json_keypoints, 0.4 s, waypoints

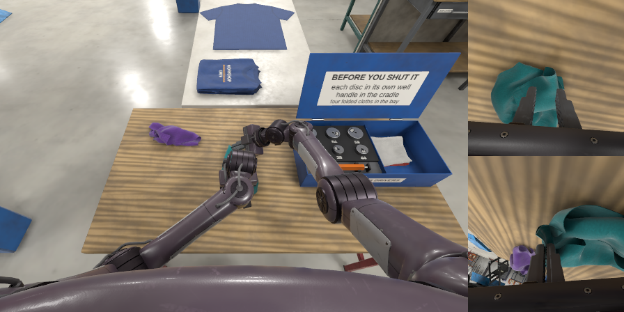R 634 -7 54, 22 67 -71, -92 -11 -39, 2. L 443 -6 79, 14 7 -99, -12 99 5, 26. Base. Head 0 56. Camera 127 -1 749, 55 0 -83, 0 -100 0
{"right": {"points": [607.4, -87.4, 138.8, 643.7, -5.7, 58.1, 623.5, -8.1, 49.6]}, "left": {"points": [426.3, -13.9, 197.1, 440.2, 17.2, 79.7, 445.7, -28.6, 77.3]}, "base": [0.0, 0.0, 0.000], "head": [-0.001, 0.979]}

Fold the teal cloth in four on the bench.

{"right": {"points": [607.6, -86.2, 139.9, 644.4, -5.5, 58.3, 622.9, -8.1, 49.3]}, "left": {"points": [415.0, -37.2, 189.6, 442.4, 7.6, 79.3, 438.7, -37.4, 69.7]}, "base": [0.0, 0.7, 0.000]}
